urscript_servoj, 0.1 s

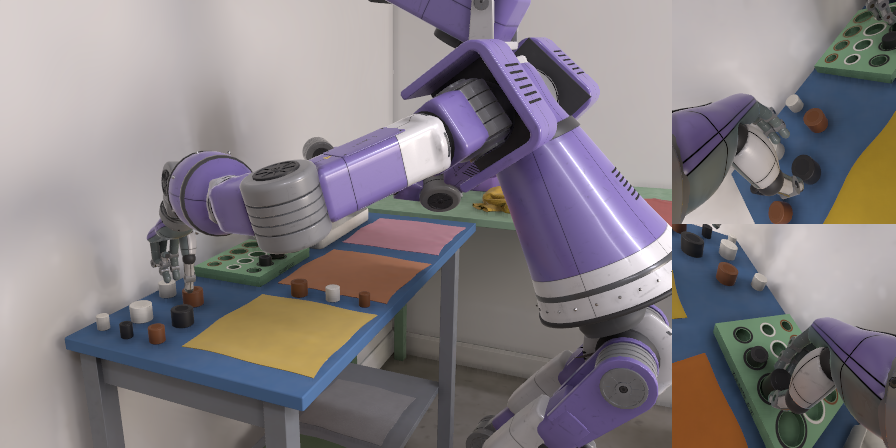R joints 70 19 -40 91 39 -75 3, 579 -27 57, 0 0 -100, 78 62 0, 26, tips 15 25 124, 24 66 126, 6 67 125, -10 43 55. L joints 82 67 -61 99 70 -52 10, 553 302 87, 0 0 -100, -93 37 0, 55, tips 15 -12 124, 24 -82 125, 6 -82 125, -10 -40 66. Torso joints 412. Base. Camera -226 1071 484, 49 -83 -27, -86 -50 -2
servoj([1.2162, 0.3238, -0.7044, 1.5911, 0.6840, -1.3019, 0.0563]) # right
rq_move(185) # right
set_thumb([0.015, 0.025, 0.124]) # right
set_index([0.024, 0.066, 0.126]) # right
set_middle([0.006, 0.067, 0.125]) # right
set_ring([-0.010, 0.043, 0.055]) # right
servoj([1.4262, 1.1632, -1.0589, 1.7290, 1.2256, -0.8995, 0.1673]) # left
rq_move(108) # left
set_thumb([0.015, -0.012, 0.124]) # left
set_index([0.024, -0.082, 0.125]) # left
set_middle([0.006, -0.082, 0.125]) # left
set_ring([-0.010, -0.040, 0.066]) # left
set_torso([0.412])
set_base([0.000, 0.000, 0.0000])

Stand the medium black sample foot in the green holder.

servoj([1.2076, 0.3243, -0.7064, 1.5843, 0.6798, -1.2884, 0.0517]) # right
rq_move(224) # right
set_thumb([0.017, 0.040, 0.121]) # right
set_index([0.022, 0.055, 0.123]) # right
set_middle([0.006, 0.062, 0.123]) # right
set_ring([-0.010, 0.042, 0.056]) # right
set_index([0.024, -0.083, 0.125]) # left
